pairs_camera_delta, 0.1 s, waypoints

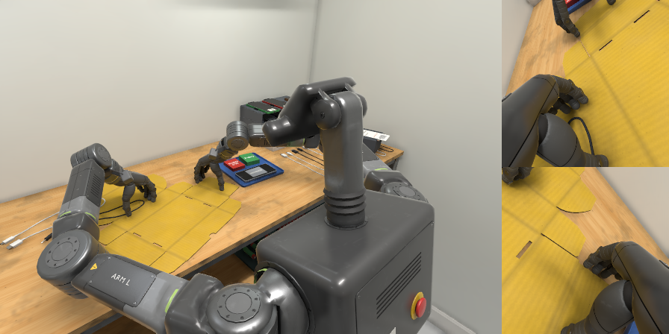R -143 57 1052, -2 89 46, -86 -25 44, 84, tips 15 -3 125, 21 96 125, 4 96 125, -13 96 122, -28 97 106. L -337 116 926, -2 88 48, -51 40 -76, 74, tips 15 -2 124, 21 -91 125, 4 -91 125, -12 -92 122, -27 -93 108. Base. Camera 1384, 3 -88 -47

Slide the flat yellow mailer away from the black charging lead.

R: position x=+4 y=+5 z=-4 rotation rx=+0.0 ry=+0.1 rz=-0.2 grip=+1 thumb thumb_x=+1 thumb_y=+0 thumb_z=+0 index index_x=+0 index_y=+0 index_z=+0 middle middle_x=+0 middle_y=+0 middle_z=+0 ring ring_x=+0 ring_y=+0 ring_z=+0 little little_x=+0 little_y=+0 little_z=+0 | L: position x=-5 y=-2 z=+2 grip=-1 thumb thumb_x=+0 thumb_y=-1 thumb_z=+0 index index_x=+0 index_y=+0 index_z=+0 middle middle_x=+0 middle_y=+0 middle_z=+0 ring ring_x=+0 ring_y=+0 ring_z=+0 little little_x=+0 little_y=+0 little_z=+0 | base forward=+0 left=+0 turn_left=+0.0
